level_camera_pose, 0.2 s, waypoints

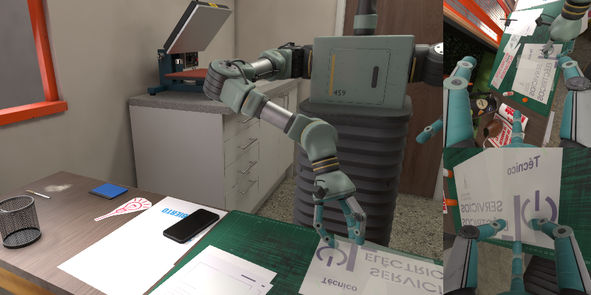R 272 425 625, 23 85 -47, -38 52 76, 45, tips 0 -30 147, 26 15 147, -26 15 147. L 419 184 551, -68 68 -28, -24 15 96, 142, tips 0 82 147, 71 -41 147, -71 -41 147. Camera 460, -1 32 95, 100 2 0
R568606406523585453462552576045t500500500i500500500m500500500 L605546388432568472476515596142t500500500i500500500m500500500

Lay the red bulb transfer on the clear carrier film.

R568606407521589459461546580055t500494500i505503500m494503500
